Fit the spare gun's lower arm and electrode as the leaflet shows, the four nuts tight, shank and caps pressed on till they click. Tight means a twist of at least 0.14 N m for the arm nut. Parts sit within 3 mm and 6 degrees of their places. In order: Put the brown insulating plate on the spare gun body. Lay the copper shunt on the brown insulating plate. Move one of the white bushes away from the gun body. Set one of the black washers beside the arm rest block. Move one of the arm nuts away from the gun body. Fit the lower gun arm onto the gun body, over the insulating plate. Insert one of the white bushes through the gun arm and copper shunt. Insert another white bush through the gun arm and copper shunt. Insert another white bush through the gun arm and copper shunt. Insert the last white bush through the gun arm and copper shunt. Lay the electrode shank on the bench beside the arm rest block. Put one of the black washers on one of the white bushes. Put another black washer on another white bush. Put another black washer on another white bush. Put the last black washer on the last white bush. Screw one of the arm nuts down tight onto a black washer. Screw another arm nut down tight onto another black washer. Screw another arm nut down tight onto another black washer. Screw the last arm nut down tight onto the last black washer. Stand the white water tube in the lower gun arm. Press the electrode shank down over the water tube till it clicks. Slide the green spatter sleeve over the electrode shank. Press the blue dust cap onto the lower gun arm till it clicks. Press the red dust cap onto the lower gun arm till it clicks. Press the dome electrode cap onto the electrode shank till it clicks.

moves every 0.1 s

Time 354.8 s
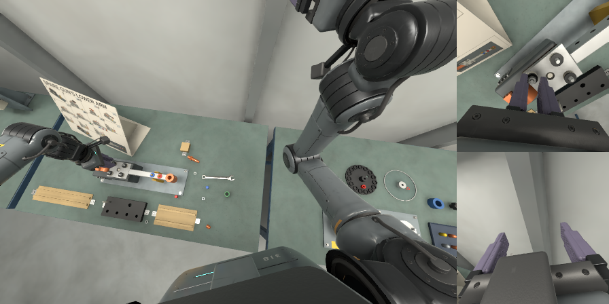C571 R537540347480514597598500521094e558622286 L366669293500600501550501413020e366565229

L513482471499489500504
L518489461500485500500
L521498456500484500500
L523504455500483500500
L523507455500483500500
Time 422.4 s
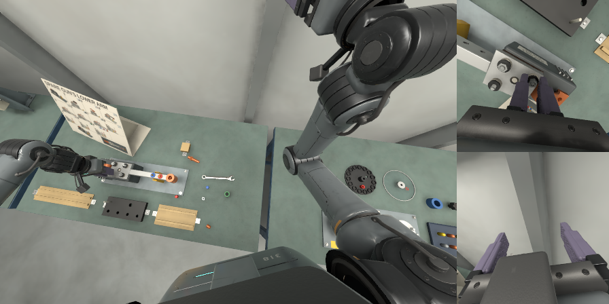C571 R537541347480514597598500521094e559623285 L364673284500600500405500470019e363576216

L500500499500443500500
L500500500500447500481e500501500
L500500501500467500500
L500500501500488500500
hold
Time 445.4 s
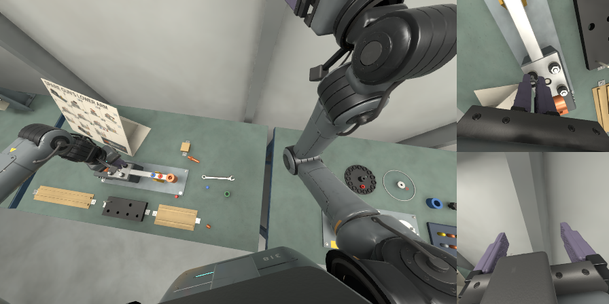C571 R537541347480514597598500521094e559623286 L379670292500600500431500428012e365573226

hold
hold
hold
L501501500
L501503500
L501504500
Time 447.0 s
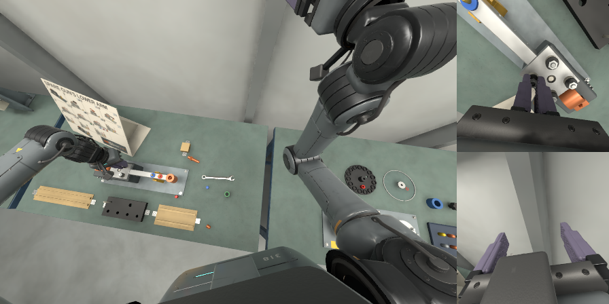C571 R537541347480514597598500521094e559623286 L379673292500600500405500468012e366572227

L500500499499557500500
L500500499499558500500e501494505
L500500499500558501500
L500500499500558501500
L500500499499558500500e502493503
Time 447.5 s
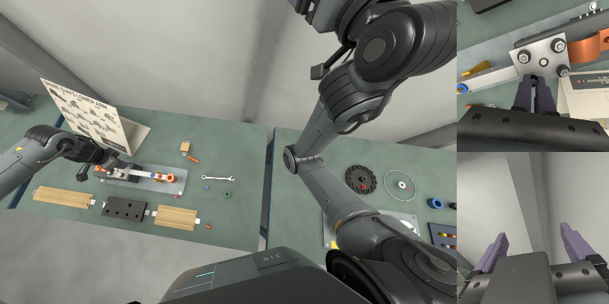C571 R537540347480514597598500521094e559622286 L379672292500600500428499570012e366569228

L500500499499558500500
L500499499499558500500e501491505
L500499499500558500500
L500499500500558500500
L500499500500558500500
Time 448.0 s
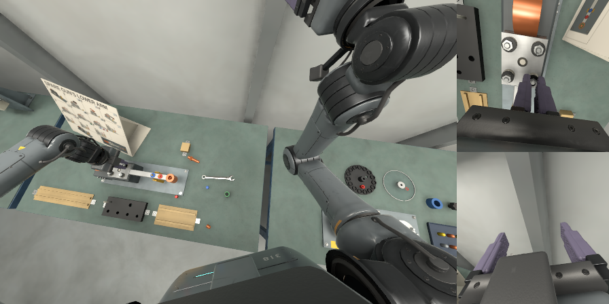C571 R537541347480514597598500521094e559623286 L379673292500600500530500595012e366566230

L500499500500558500500
L500499500500558501500
L500499500500558500500e499501499
L500499500499558500500
L500499500500558500500e499501499
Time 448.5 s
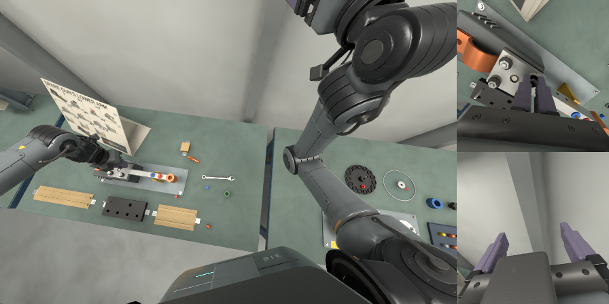C571 R537541347480514597598500521094e559623286 L379673292500600500599500516012e367565231

L500499500500558500500
L500499500500558500500
L500499500500558500500e500503499
L500499500499558500500
L500499500500558500500
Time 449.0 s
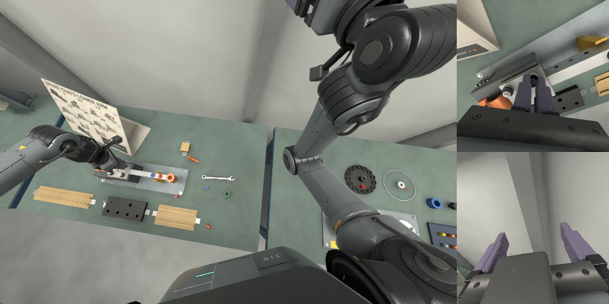C571 R537541347480514597598500521094e559623286 L379673292500600500559500419012e367565231

L500499500500555500510
L500499500500534500507
L500499500500511500500
hold
hold
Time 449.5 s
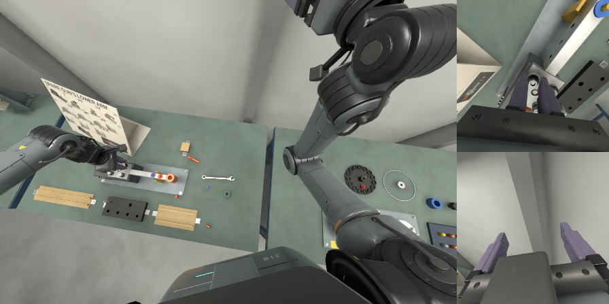C571 R537541347480514597598500521094e559623286 L379673292500600500521500402019e367564231

hold
L500500500500496500500
L500500500500476500500
L500500499500454500500
Re500500501 L500500499500445500500e499505498
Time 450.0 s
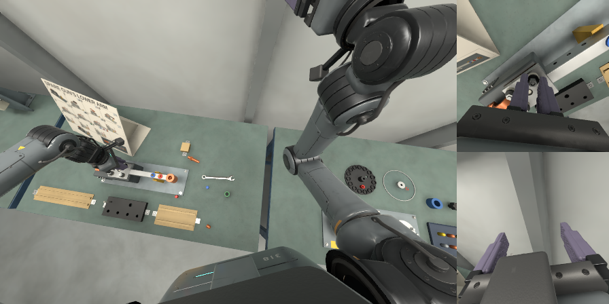C571 R537541347480514597598500521094e559623286 L379673292500600500563500422019e367565230

L500500500500443500500
L500500501500443500500
L500501500500443500500
L500500500500443500500
L500500500500442500500e499505499
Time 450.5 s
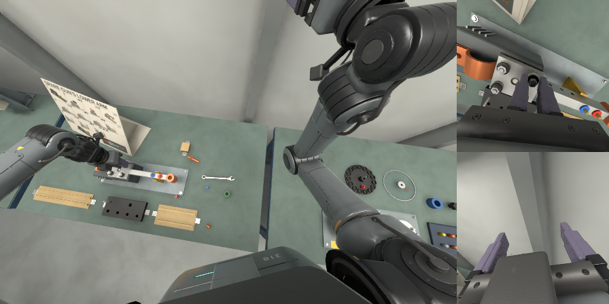C571 R537541347480514597598500521094e559623286 L379672292500600500598500520019e366569229

L500500500500442500500
L500500500500443500500
L500500500500443500500e500504499
L500500500500443501500
L500500500500443501500
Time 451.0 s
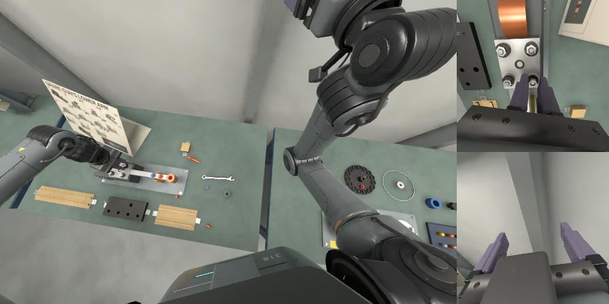C571 R537542347480514597598500521094e559624285 L379674292500600500528500596019e366572228

L500501499500443500500
L500500500501443500500
L500500501500443500500e500502500
L500500500500442500500
L500499500500442500500
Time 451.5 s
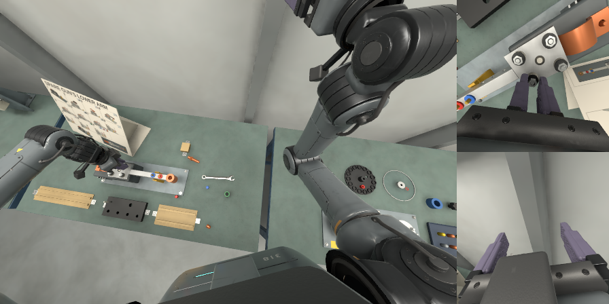C571 R537541347480514597598500521094e559623285 L379673292500600500427500569019e366575227

L500500499500443500500
L500500500500443500500
L500500500500443500500e500503500
L500500500500443500500
L500500500500443500500
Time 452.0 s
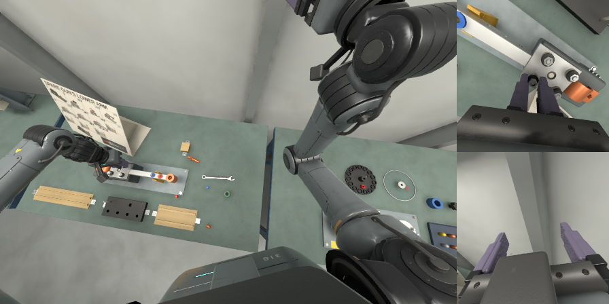C571 R537541347480514597598500521094e559623286 L379672292500600500405500468019e366577226

L500500500500446500481
L500500500500467500500
L500500500500489500500
hold
hold
hold
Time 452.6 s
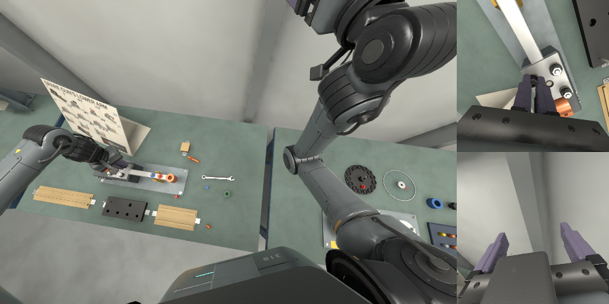C571 R537541347480514597598500521094e559623286 L379672292500600500426500433012e366579226

L499500500500504500500
L499500500500524500500e500496502
L499500500500546500500
L500500500500555500500
L500500500500557500500
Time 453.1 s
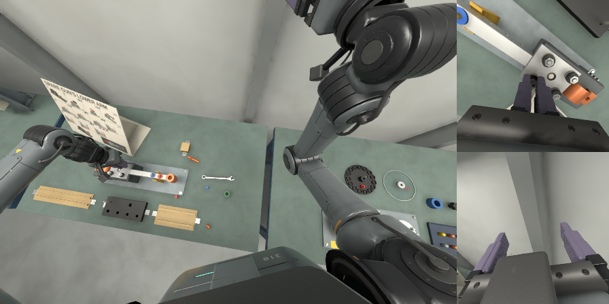C571 R537541347480514597598500521094e559623286 L379673292500600500401500484012e366577226

L500500500500557500500e500494503
L500500500500557500500
L500500500500557500500
L500500500500558500500e500494502
L500500500500558500500
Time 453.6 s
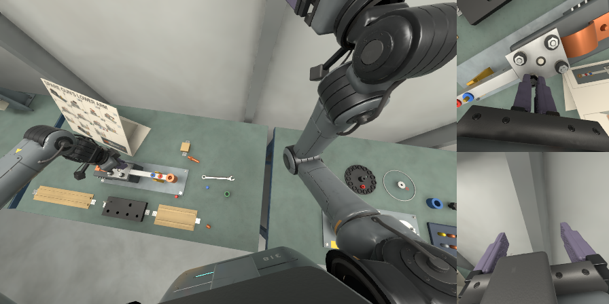C571 R537541347480514597598500521094e559623286 L379673292500600500440500580012e365574227

L500500500500557500500
L500500500500557500500
L500500500499557500500e501494503
L500500500499557500500
L500500500500557500500
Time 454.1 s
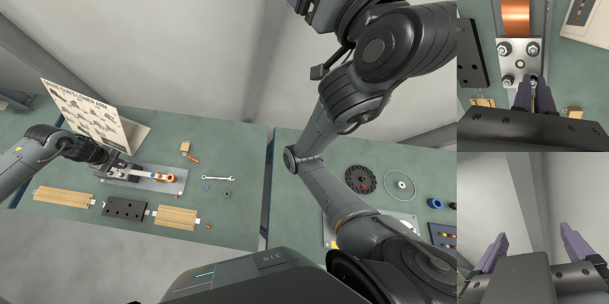C571 R537540347480514597598500521094e559622286 L379672292500600500543500590012e366571228

L500500499500557500500e500492504
L500500499500557500500
L500500499500558500500
L500500499500557500500
L500500499500557500500
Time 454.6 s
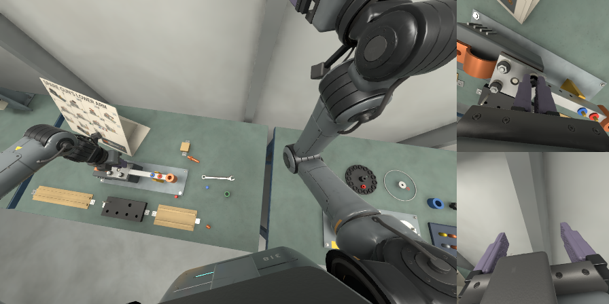C571 R537540347480514597598500521094e559622286 L379672293500600500600500503012e366568229

L500500499499557500500e502492505
L500500499499558500500
L500500499500557500500
L500500499500557500500
L499500499500553500510e503490505
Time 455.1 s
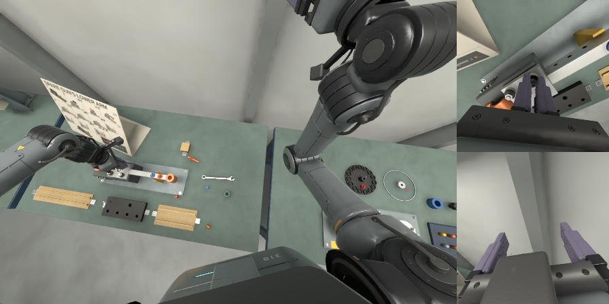C571 R537541347480514597598500521094e559622286 L379672292500600500549500413012e367565230

L499500499499533500507
L499500499499512500500
hold
L500500501
hold
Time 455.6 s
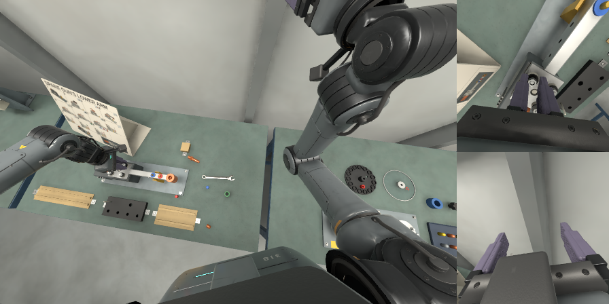C571 R537541347480514597598500521094e559623286 L379673292500600499521499402019e367563232

hold
hold
hold
hold
L500500500501476501500
L500500500501451501500
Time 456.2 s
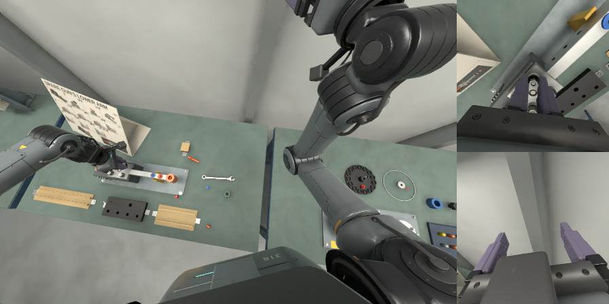C571 R537541347480514597598500521094e559623286 L379673292499600500545501411019e367564231

L500500499500443500500
L500500500500443500500
L500500500500443500500
L500500500500443500500
L500500500500443500500e499505499
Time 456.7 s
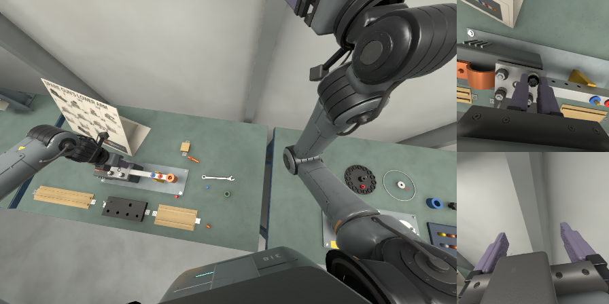C571 R537541347480514597598500521094e559623286 L379673292500600500600500498019e366568229

L500500500501443500500
L500499500501443500500
L500500499500442500500
L500501500500442500500e500503500
L500500500500443500500
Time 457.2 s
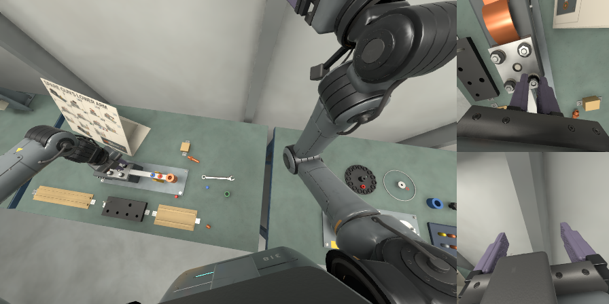C571 R537541347480514597598500521094e559623286 L379673292500600500547500588019e366571228

L500499501500443500500
L500501500500443500500
L500501500500443500500
L500500500500443500500e500503499
L500500500500443500500
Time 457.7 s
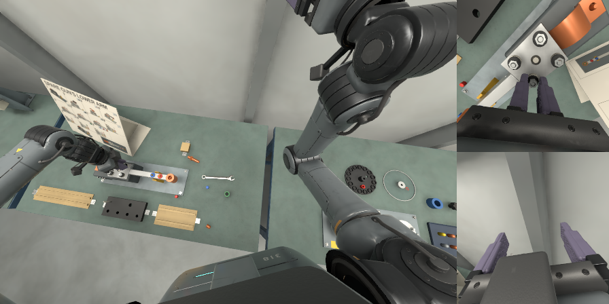C571 R537541347480514597598500521094e559623286 L379673292500600500444500583019e366574227

L500500500500443500500
L500500499500442500500
L500500500500443500500
L500500500500443500500e500501499
L500500500500443500500
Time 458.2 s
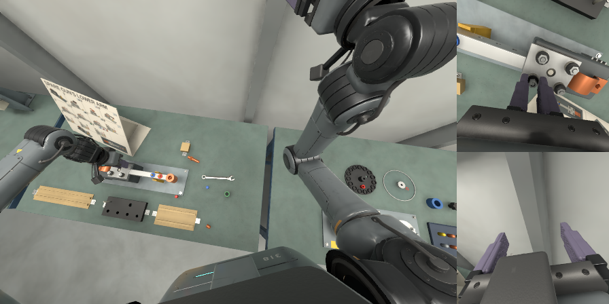C571 R537541347480514597598500521094e559623286 L379673292500600500401500489019e366577226

L500500500500443500500
L500500500500446500481
L500500500500466500500
hold
hold
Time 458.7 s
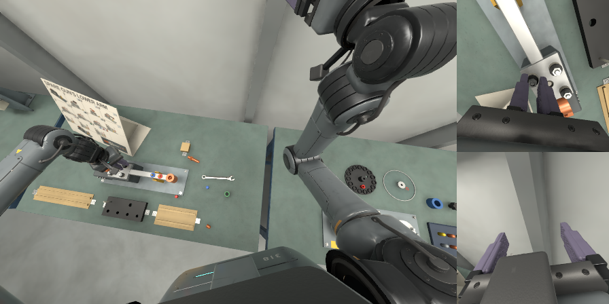C571 R537541347480514597598500521094e559623286 L379673292500600500426500433018e366579226

hold
hold
L500500500501504500500
L500500500500524500500
L500500500500546500500e500495503
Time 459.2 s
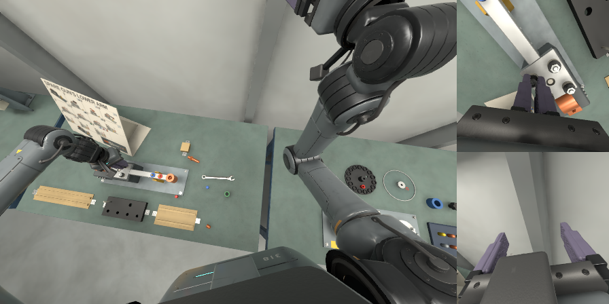C571 R537541347480514597598500521094e559623286 L379673292500600500411500454012e366578226

L500500500500555500500
L500500500500557500500
L500500500500557500500
L500500500500557500500e500493503
L500500500500557500500
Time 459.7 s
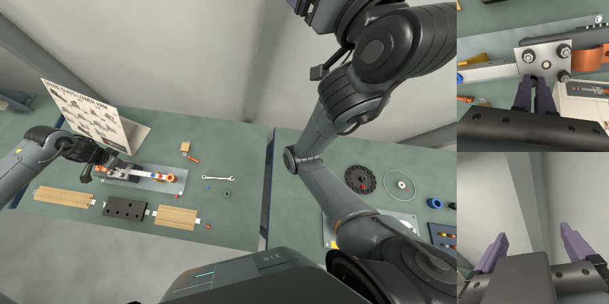C571 R537541347480514597598500521094e559623286 L379673292500600500418500557012e366575226

L500500500500557500500
L500500500500557501500
L500500500500558501500
L500500500500558500500e500493502
L500500500500557500500
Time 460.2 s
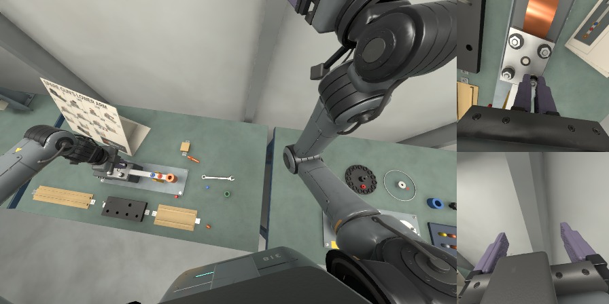C571 R537540347480514597598500521094e559622286 L379672292500600500513500599012e366572227

L500500500499557500500
L500500500499557500500
L500500499500557500500e501491503
L500500499500557500500
L500500499500557500500
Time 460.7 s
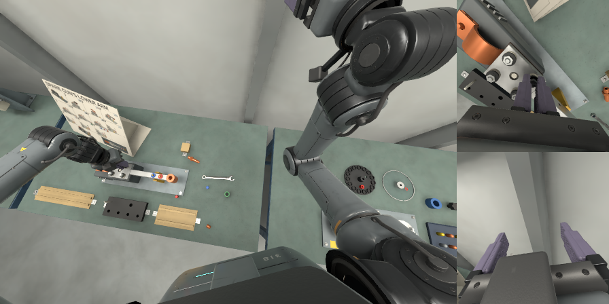C571 R537542347480514597598500521094e559623285 L379674292500600500594500535012e366570229

L500500499500558500500
L500500499500558500500
L500500499500557500500
L500500499499557500500e502491505
L500500499499557500500
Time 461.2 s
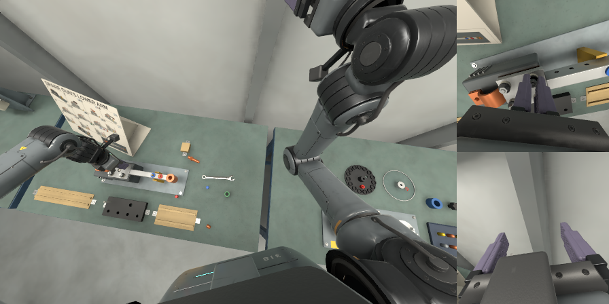C571 R537541347480514597598500521094e559623285 L379673292500600500574500433012e367566230

L500500499500557500500
L499500499500553500510
L499500499500533500507
L499500500500512501500
hold
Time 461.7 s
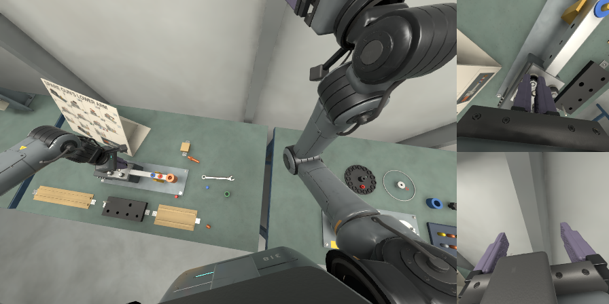C571 R537541347480514597598500521094e559623286 L379673292500600500520500402018e367564231

hold
L500500500
L501500500500495500500
L500500500500475500500e500500500
L500500500500454500500
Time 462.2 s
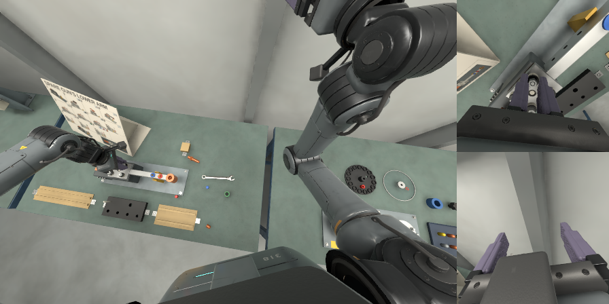C571 R537541347480514597598500521094e559623286 L379673292499600500545500411019e367564231

L500500500500445500500
L500500500500443500500
L500500500500443500500
L500500500501443500500e498505497
L500500500501443500500
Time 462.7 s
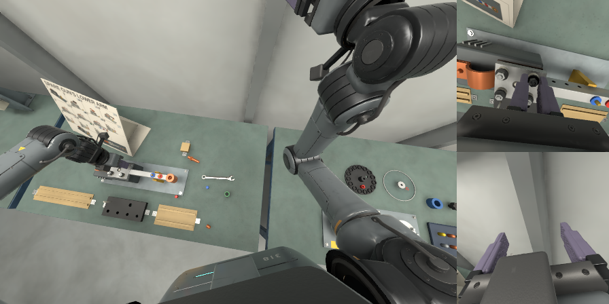C571 R537541347480514597598500521094e559623286 L379673292500600500600500498019e366568229

L500500501500443500500
L500500500500442500500
L500500500500443500500
L500500500500443500500e500502500
L500500500500443500500
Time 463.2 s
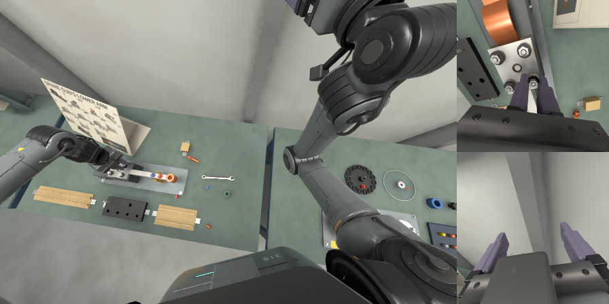C571 R537541347480514597598500521094e559623286 L379673292500600500548500588019e366571228

L501500500500443500500
L500501499500443500500
L500500500500443500500
L500500500500442500500
L500500500500442500500e500503500
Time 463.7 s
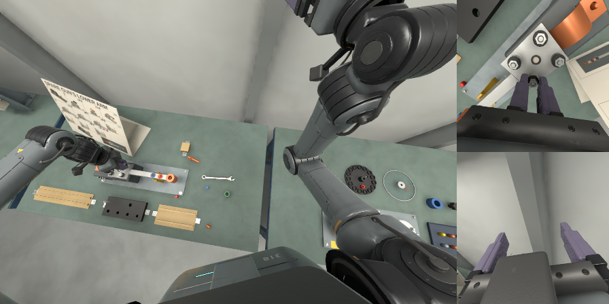C571 R537541347480514597598500521094e559623286 L379673292500600500444500583019e366575227

L500500500500443500500
L500499500500443500500
L500500499500443500500
L499500500500443500500
L500500500500443500500e500502499
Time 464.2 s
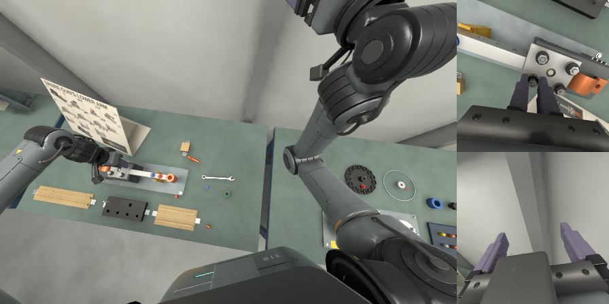C571 R537541347480514597598500521094e559623286 L379673292500600500401500489019e366578226

L500500500500443500500
L500500501500446500481
L500501500500467500500
L500500500500489500500
hold
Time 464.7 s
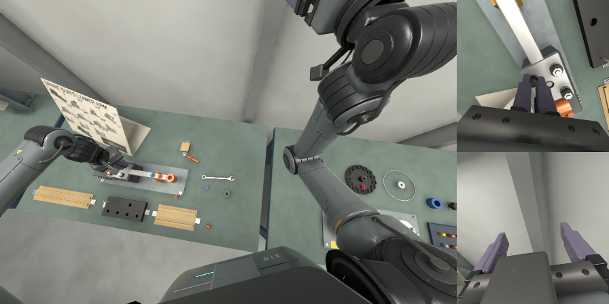C571 R537541347480514597598500521094e559623286 L379673292500600500426500433012e366579225

L500500500500500500500
hold
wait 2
L500500500500524500500
L500500500500548500500e500495503
L500500500500556500500
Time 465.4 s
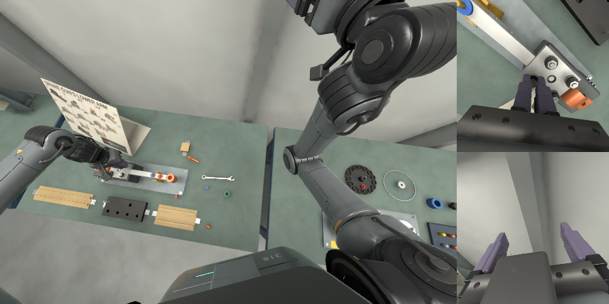C571 R537541347480514597598500521094e559623286 L379673292500600500404500473012e366578226

L500500500500557500500
L500500500500558500500
L500500500500557500500e500493503
L500500500500557500500
L500500500500557500500
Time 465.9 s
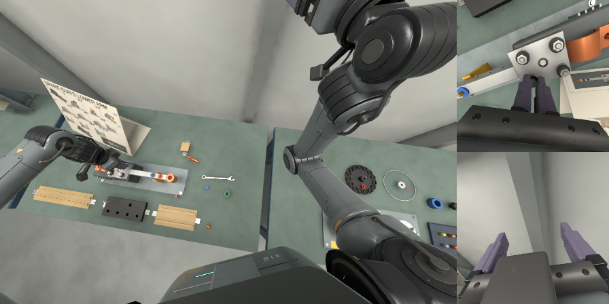C571 R537541347480514597598500521094e559623286 L379673292500600500432500573012e366575227

L500500500500557500500
L500500500500558501500
L500500500500558501500e501492504
L500500500500557500500
L500500500500557500500
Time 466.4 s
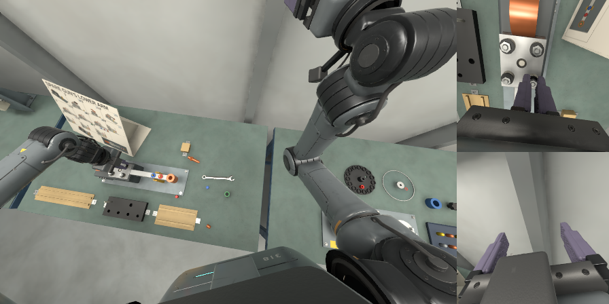C571 R537542347480514597598500521094e559624285 L379675292500600500534500594012e366573228

L500500500500557500500
L500500500500557500500
L500500499500557500500e500492503
L500500499500557500500
L500500499500558500500
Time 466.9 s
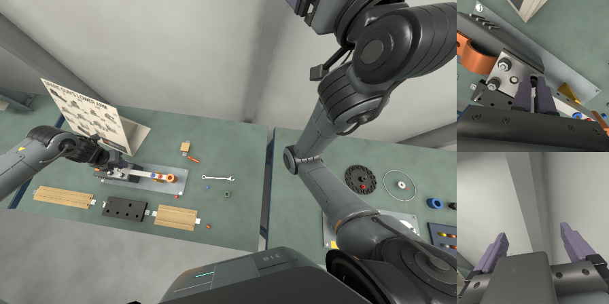C571 R537541347480514597598500521094e559623286 L379673292500600500599500514012e366569229

L500500499500557500500
L500500499499557500500
L500500499499557501500e502490506
L500500499500558501500
L500500499500557500500
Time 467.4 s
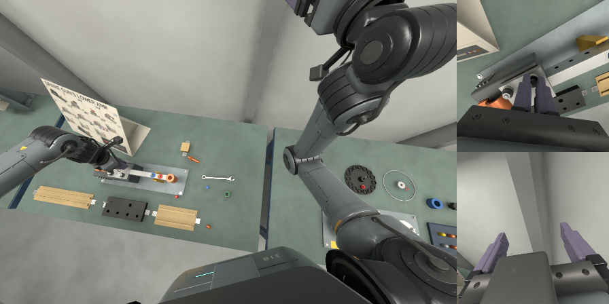C571 R537541347480514597598500521094e559623286 L379674292500600500558500418012e367565231

L500500499499553500510
L500500500499533500507
L499500500500512500500
hold
L500500500500496500500
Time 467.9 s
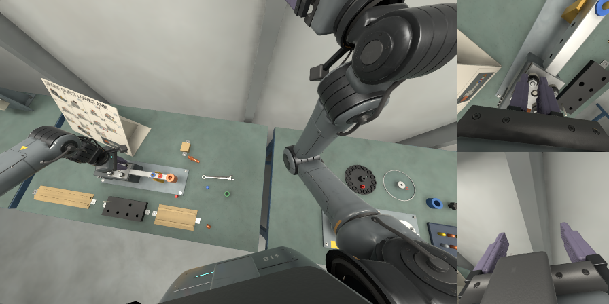C571 R537541347480514597598500521094e559623286 L379674292500600500521500402019e367564231

L501499500500475500500
L500500500500454500500
L500501499500445500500e499506497
L500500500500443500500
L500499500500442500500
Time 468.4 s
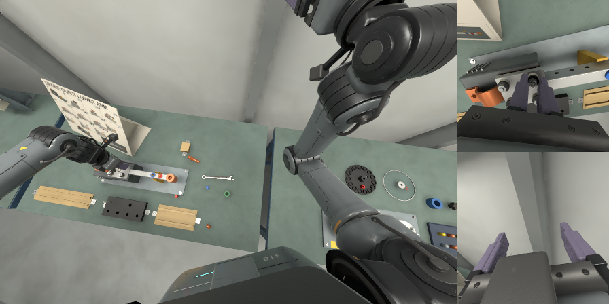C571 R537541347480514597598500521094e559623286 L379673292500600500590500456019e366567230

L500500501500442500500
L500500500500443500500e499505499
L500500500500443500500
L500500500500443500500
L500500500500443500500
